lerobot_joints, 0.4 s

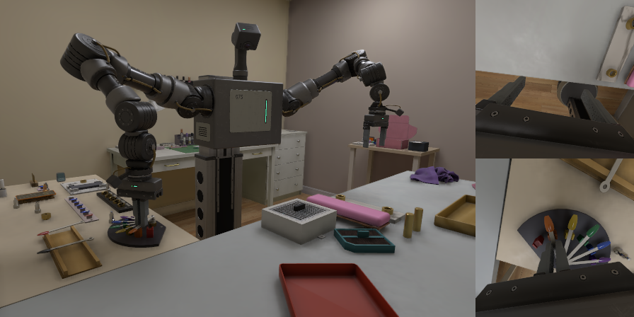R joints -32 113 -3 121 -50 0 -4, 329 -525 45, -1 0 -100, -75 -66 0, 6. L joints -35 129 34 119 -67 23 146, 433 419 212, 0 0 -100, 0 -100 0, 110. Torso joints 669. Base. Camera 1108 -757 365, -80 57 -18, 58 82 2
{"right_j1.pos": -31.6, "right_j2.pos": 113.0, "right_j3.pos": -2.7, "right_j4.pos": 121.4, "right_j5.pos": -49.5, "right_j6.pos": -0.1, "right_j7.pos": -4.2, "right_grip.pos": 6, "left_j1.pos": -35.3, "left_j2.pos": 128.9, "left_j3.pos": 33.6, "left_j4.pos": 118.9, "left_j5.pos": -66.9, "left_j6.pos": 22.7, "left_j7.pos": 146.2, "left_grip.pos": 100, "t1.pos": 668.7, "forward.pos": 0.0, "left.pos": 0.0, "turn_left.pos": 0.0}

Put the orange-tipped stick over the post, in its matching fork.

{"right_j1.pos": -32.9, "right_j2.pos": 112.9, "right_j3.pos": -2.1, "right_j4.pos": 121.2, "right_j5.pos": -49.1, "right_j6.pos": -0.6, "right_j7.pos": -4.3, "right_grip.pos": 0, "left_j1.pos": -35.3, "left_j2.pos": 128.9, "left_j3.pos": 33.6, "left_j4.pos": 118.9, "left_j5.pos": -66.9, "left_j6.pos": 22.7, "left_j7.pos": 146.2, "left_grip.pos": 100, "t1.pos": 668.7, "forward.pos": -0.1, "left.pos": 0.0, "turn_left.pos": 0.0}
